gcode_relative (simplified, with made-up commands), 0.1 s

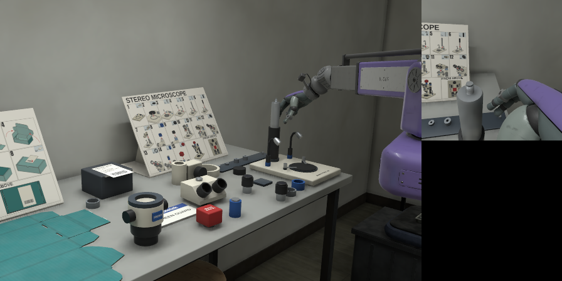R 645 -454 186, 31 43 -84, 79 -61 -2, 58, tips 15 11 122, 23 84 123, 6 84 123, -8 31 78, -18 32 70. Base. Camera -48 1162 530, 51 -82 -24, -85 -53 3

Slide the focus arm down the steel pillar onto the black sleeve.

G91 G1 X-0.8 Y-3.7 Z8.5 A-1.5 B0.8 C3.1 S58.0
